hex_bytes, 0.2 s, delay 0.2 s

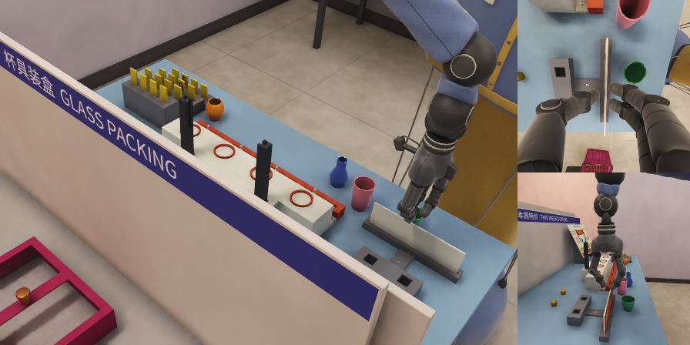R 380 818 846, 0 100 2, 69 -1 72, 14, tips 0 -19 176, 15 18 178, -15 18 178. Base. Camera 942, 4 65 76, 100 -6 0

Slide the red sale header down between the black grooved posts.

7F97FF804800800800E8D800800800800800800800800800800800800
